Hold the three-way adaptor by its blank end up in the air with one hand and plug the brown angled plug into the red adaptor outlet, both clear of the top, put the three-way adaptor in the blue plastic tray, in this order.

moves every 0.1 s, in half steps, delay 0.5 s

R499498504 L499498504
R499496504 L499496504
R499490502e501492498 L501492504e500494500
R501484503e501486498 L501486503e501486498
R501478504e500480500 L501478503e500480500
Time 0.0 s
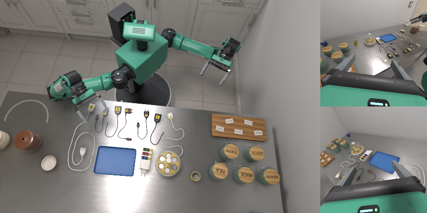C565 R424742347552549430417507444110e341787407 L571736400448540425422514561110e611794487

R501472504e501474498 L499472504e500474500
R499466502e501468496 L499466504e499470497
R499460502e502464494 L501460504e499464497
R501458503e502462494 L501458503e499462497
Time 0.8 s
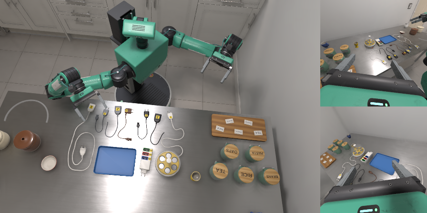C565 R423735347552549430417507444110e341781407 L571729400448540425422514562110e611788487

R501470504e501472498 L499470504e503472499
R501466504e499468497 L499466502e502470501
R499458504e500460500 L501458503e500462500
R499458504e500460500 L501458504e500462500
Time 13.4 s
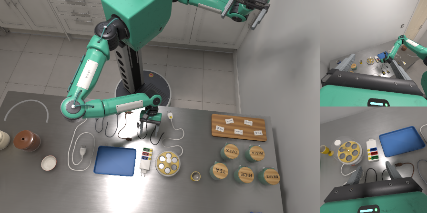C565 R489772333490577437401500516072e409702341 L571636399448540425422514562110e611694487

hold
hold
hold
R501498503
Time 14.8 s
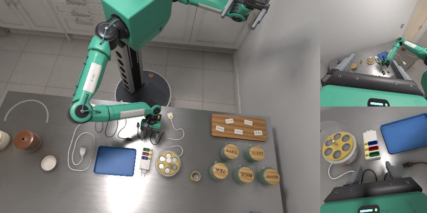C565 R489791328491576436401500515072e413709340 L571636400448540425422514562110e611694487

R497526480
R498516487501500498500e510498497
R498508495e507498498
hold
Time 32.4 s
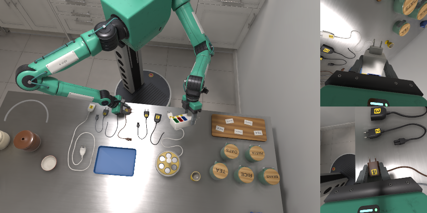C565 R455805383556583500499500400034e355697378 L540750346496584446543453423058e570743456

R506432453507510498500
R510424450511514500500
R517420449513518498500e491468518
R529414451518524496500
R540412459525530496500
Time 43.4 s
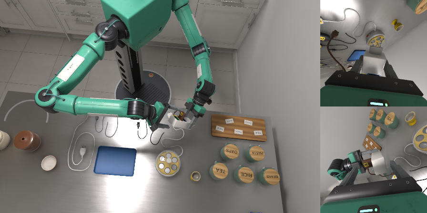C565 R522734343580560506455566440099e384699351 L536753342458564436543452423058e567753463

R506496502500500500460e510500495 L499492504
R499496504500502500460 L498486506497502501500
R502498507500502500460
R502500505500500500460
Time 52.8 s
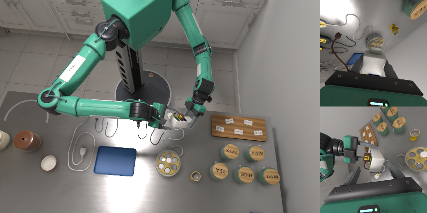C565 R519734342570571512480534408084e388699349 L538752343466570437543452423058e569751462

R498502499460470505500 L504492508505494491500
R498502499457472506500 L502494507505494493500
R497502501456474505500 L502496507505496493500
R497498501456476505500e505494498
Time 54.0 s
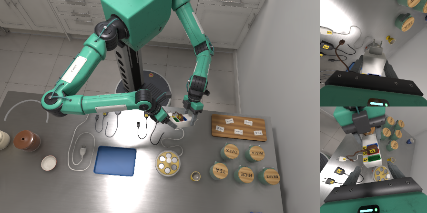C565 R519738340559580484543453422084e393698346 L540751345486581443543453423058e570745458

R501492504500500500460 L501492504
R499492502498500499490
R501496503498500499490 L501496503
R501498503500500500490
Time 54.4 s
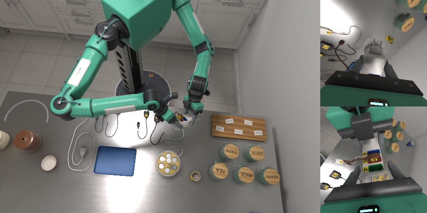C565 R526743341558580483544452424084e400701344 L540751345486581443543453423058e570745458

hold
R499496504
R499496504
hold
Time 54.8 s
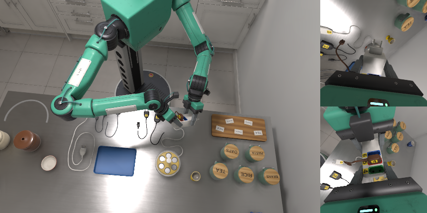C565 R526742342558580483544452424058e401701343 L540750345486581442543452423058e570744458

hold
L501498504500500500526
hold
hold
hold
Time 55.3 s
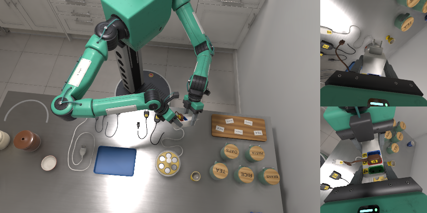C565 R526742342558580483544452424058e401701343 L540750345486581443543453423058e570744458

L500494506
L503480516
L506462530
L511442546
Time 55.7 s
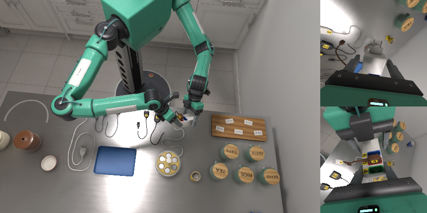C565 R527742342558580483544452424058e401701343 L540750345486581443543453423084e570744458

R494496504501502498500 L519434560500502500526
R478498501501504498500 L533448572
R458500498503506497500 L548466579500500500500
R433500497508510495500 L557482583
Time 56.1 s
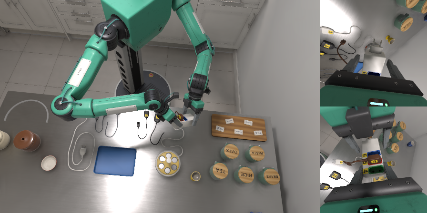C565 R526742342558580483544452424058e401701343 L540748346486581443543453423084e571744459

R415502494509512493500 L560488581
R405502493509514493500 L560492581
R405504493511514493500 L555494576
R407502493511514493500 L544496559
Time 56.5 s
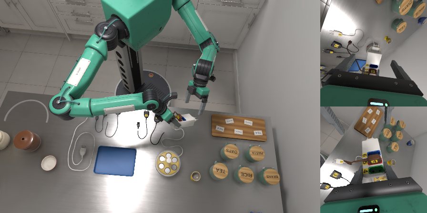C565 R523742341558579483542452423058e399701344 L546736360486581442543452423110e578743463

R405504491511514493500 L530498541e513510528
R403504490511514493500 L514496520
R403504490511514493500e431474577 L504498508
R403502490509514493500e436482581
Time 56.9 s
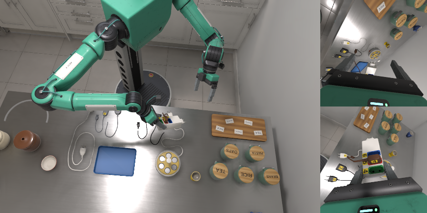C565 R505743339561578483532456416058e381697353 L559733377486580442543452423110e588746477

R405502493509514493500e445480580
R407502493508514495500e455478575
R407504492510514495500e461480573
R406508489511514493500e465492572
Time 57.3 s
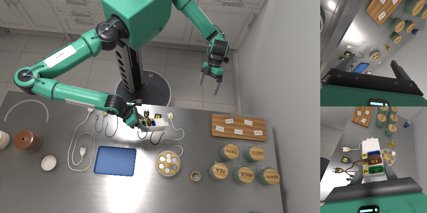C565 R484745337563576483521462410058e362691369 L564733384486581442543453423110e592748484

R407514485512516491500e469502567
R414526479512516491500e477508551
R425542473512518491500e490516526
R440558465514518492500e495526507
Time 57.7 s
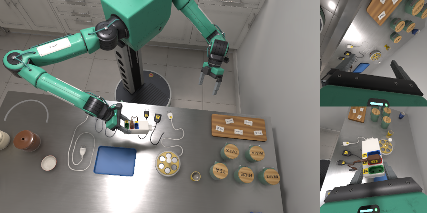C565 R466746335564574482511467406058e349685387 L564733384486581443543453423110e592748484

R455570460514518492500e503530486
R466574458512518491500
R473578458512518491500
R475578457512516491500
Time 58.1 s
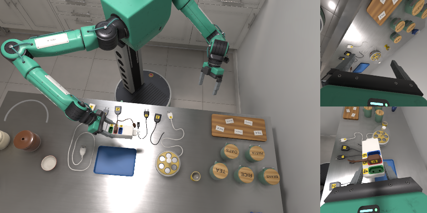C565 R446750331566572481499475403058e342685402 L564733384486581443543453423110e592748484

R477578458512516491500
R479578458511516493500
R480574463510514495500
R486566474506510496500
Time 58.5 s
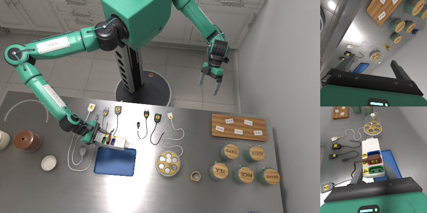C565 R436765322568570479484486402058e342691401 L564733383486581443543453423110e592748484

R491558484503506497500
R496548492501504498500
R499536497e511528487
R499526502
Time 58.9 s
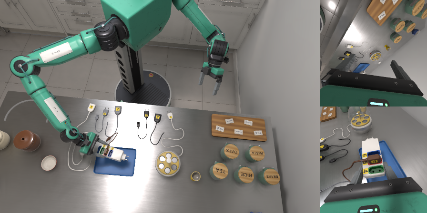C565 R430785311570568477471497404058e346699393 L564733384486581443543453423110e592748484

R499516504
R501506504
hold
hold
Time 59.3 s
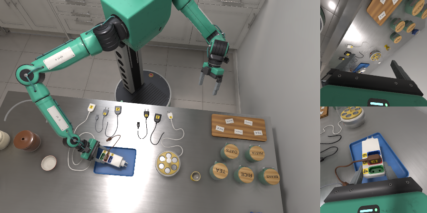C565 R429797307570567476467500406058e350706387 L564733384486581443543453423110e592748484

hold
hold
R499498502500500500514
hold
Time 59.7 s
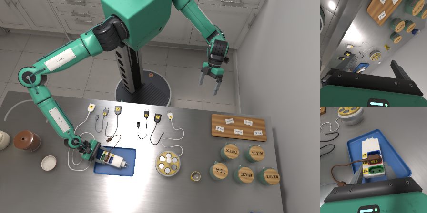C565 R429801307570567475467500406058e351709386 L564733384486581443543453423110e592748484

hold
hold
R496492505
R486482510
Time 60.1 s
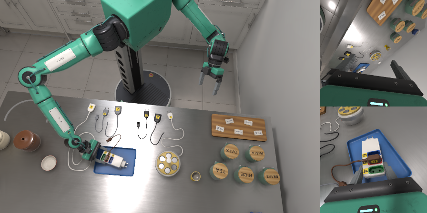C565 R429801307570567475467500406059e351709386 L564733384486581443543453423110e592748484

R470468517
R455454524
R449442530499502502538
R451430540499510504500
R463428544500520506500e470440566
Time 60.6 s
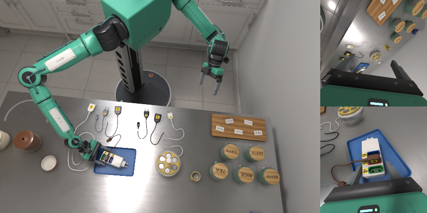C565 R429801307570567475467500406072e351709386 L564733383486581443543453423110e592748484

R480438542499524508500e480432550 Le499498497
R495448537499524508500e492420529
R498454533499524508500e506404507
R499456532499524508500e517394495
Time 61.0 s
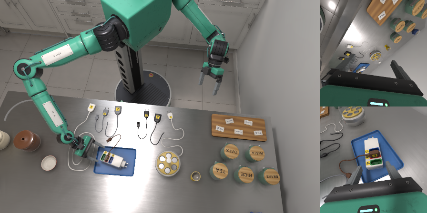C565 R421794310570567475467500406072e345704396 L564733383486581443543453423110e592748484

R502462530499520508500e524396487
R503464527500518506500
R501468526500516506500
R501468526500516506500
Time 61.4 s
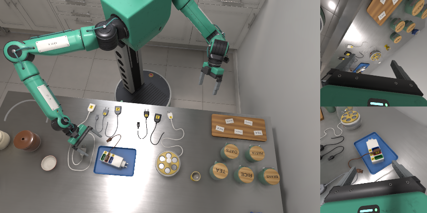C565 R415779320560571464451497413110e340688407 L564733384486581443543453423110e592748484

R501468526500518506500e561406467
R500468528500518506500e561418473
R498476523498512506500e547444483
hold
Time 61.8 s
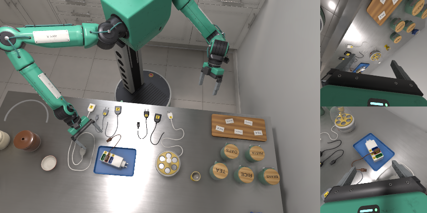C565 R415771326549574455438493422110e346664404 L564733384486581443543453423110e592748484

hold
hold
hold
hold
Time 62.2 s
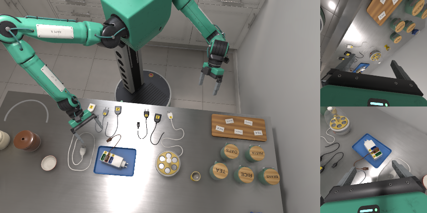C565 R415764331539576449428490431110e359643398 L564733383486581443543453423110e592748484

R502496505
hold
R499498502
hold
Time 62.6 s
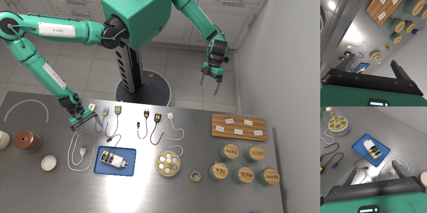C565 R414763332537576447427489432110e361640397 L564733384486581443543453423110e592748484

hold
hold
hold
hold
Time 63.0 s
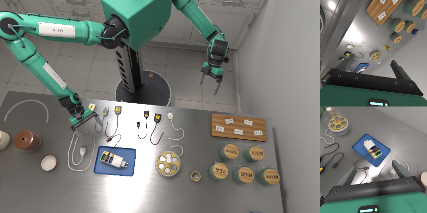C565 R415763332537576448427489432110e362640397 L564733384486581443543453423110e592748484

hold
hold
hold
hold
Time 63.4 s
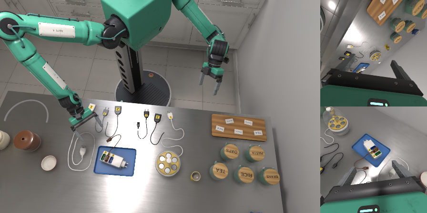C565 R414763332537576448427489432110e361640397 L564733383486581443543453423110e592748484

hold
hold
hold
hold
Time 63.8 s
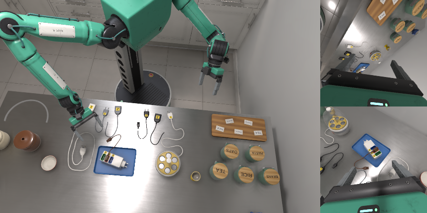C565 R415763332537576448427489432110e362640397 L564733384486581443543453423110e592748484

done
